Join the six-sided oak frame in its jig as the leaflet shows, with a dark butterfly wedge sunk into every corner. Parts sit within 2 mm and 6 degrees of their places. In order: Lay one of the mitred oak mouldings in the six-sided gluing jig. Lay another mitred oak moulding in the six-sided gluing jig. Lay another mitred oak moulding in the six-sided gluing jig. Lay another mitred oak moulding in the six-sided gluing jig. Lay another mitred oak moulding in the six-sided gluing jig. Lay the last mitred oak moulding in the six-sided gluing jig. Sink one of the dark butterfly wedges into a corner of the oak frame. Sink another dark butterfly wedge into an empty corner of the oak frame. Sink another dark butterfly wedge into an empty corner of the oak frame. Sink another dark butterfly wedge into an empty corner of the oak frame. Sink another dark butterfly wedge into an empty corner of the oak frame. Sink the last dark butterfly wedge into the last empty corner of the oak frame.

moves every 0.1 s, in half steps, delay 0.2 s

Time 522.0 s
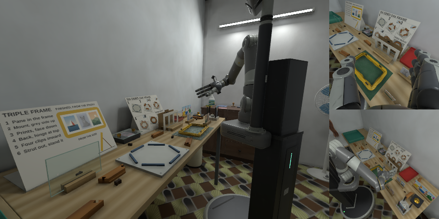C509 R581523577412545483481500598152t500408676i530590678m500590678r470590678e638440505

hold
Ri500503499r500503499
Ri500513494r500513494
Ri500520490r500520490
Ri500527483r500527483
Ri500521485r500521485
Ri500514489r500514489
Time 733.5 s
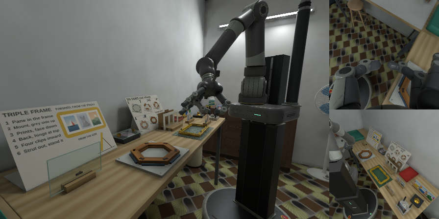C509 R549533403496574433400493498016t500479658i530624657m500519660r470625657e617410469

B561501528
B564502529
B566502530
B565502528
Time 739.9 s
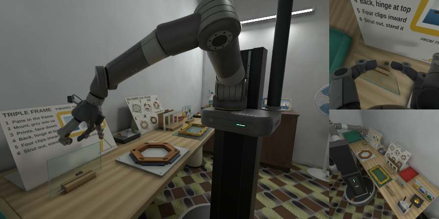C509 R413560391455589500524512596033t500471658i530624657m500527660r470625657e532467353

R502560496502520448500
R504554495501516452500
R508546493500512458500
R506538492499510464500
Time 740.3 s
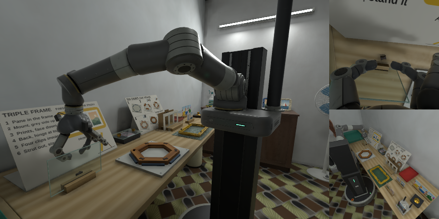C509 R413575391494600507543496590033t500471658i530624657m500527660r470625657e512482361

R507530490498508472500
R506524492499506479500
R505514494498504486500
hold
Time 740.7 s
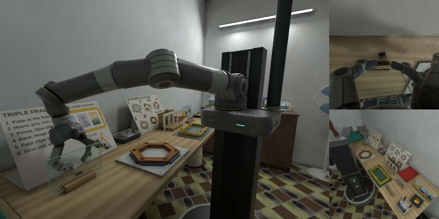C509 R415582390519598507547484587033t500471658i530624657m500527660r470625657e499492373

R500500500
hold
hold
hold
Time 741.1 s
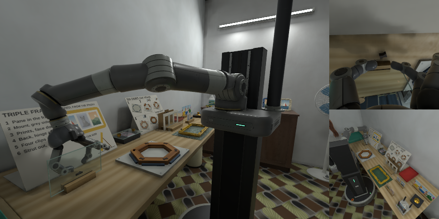C509 R416584389524597507548482586033t500471658i530624657m500527660r470625657e495495377

hold
hold
R503500499
hold
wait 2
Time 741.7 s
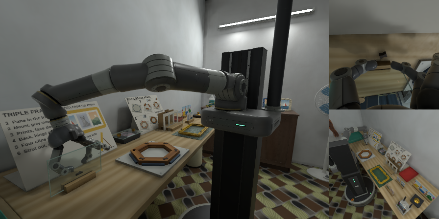C509 R416584389524597506548483586033t500471658i530624657m500527660r470625657e496495377

R499510502499490502500
R500520504498480504500
R501526503498480504500
R501524503501484503500
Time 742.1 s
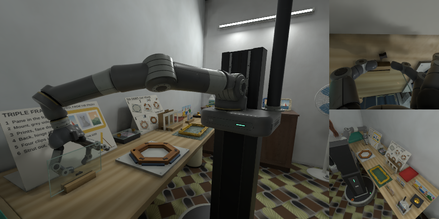C509 R416586390522597507541484590033t500471658i530624657m500527660r470625657e496495376

R500522504501492503500
R501518503
R501512503500500500500
R502508501
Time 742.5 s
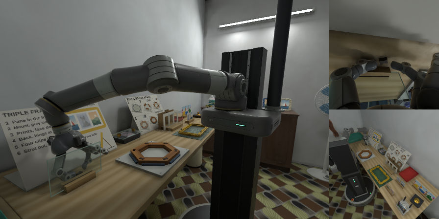C509 R416591390520598509535485592033t500471658i530624657m500527660r470625657e497497374

R502504501
hold
hold
Rt500506500m500495500
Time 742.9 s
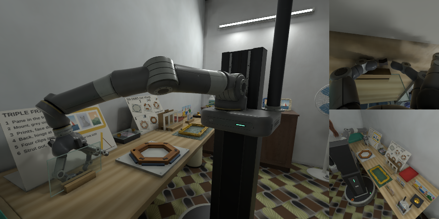C509 R416592390520598509535484592033t500471658i530624657m500527660r470625657e497497374

Rt500507500m500489500
R500500500
Rm500494500
Rt500499500m500499500
Rt500499499i500499501m500496498r500498501
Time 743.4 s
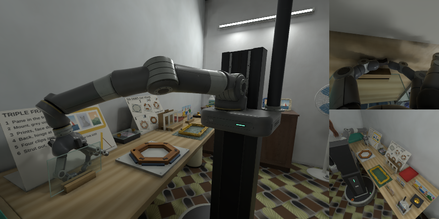C509 R416592390520598509535484592019t500476658i530624657m500519661r470625657e497497374

Rt500502498i500494505m500493496r500494505
Rt500504497i500493506m500491495r500493506
Ri500492506r500492506
Rt500506498i500492506m500492497r500492506
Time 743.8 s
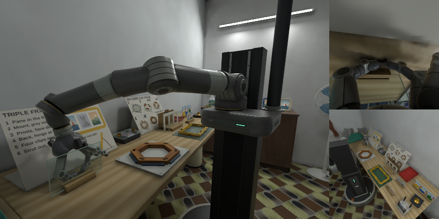C509 R416592390520598509535484592017t500476658i530623659m500516660r470622659e497497374

Ri500492506r500492506
Rt500506498i500492505r500492505
Ri500492505m500492497r500492505
R499498502i500492505r500492505
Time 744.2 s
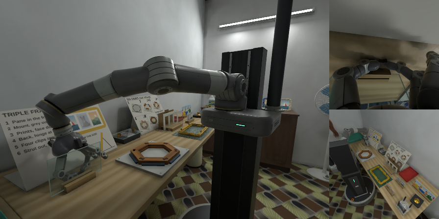C509 R416592390520598509535484592015t500477657i530613666m500515659r470613666e497497374

R500484504499500502500i500492505r500492505
R502470510497500507500i500492504r500492504e515476483
R507462519494500517500t500507497m500490496r500494503
R508464526490502526500i500496502r500495502
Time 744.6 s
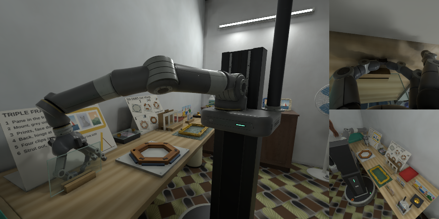C509 R416591391520598509535485592015t500477658i530603673m500515660r470603672e497496374

R511470529487506533500i500496501r500496502
R510474531484506539500t500506497i500497501m500491495
R511474529482506542500t500505498
R511474527481506544500m500492496
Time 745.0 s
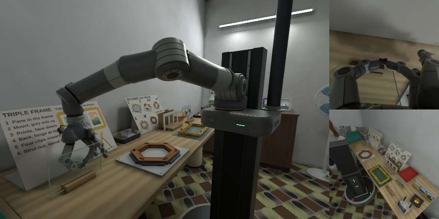C509 R417583396501600501538499592014t500478658i530596676m500515661r470596676e506484366

R512472530483504545500t500504498m500493496
R515470534488504545500
R516468536490506544500
R523462546500512529500m500494497
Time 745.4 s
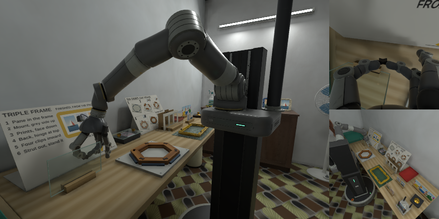C509 R419576403464592486537527589014t500477658i530595676m500515661r470594677e517465364

R534456560513520506500
R533462551516522485500e532486484
R525476536515516472500e513518477
R517488526517512464500e493536481
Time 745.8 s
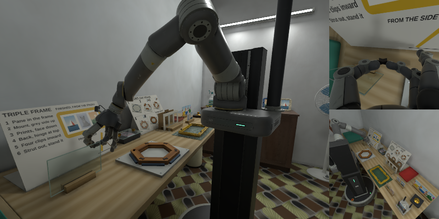C509 R424569413449586492540532586014t500477658i530595676m500515661r470594677e523458364

R518494522520510458500
R522496524521506455500
R526500525521502450500
R529504527524496445500
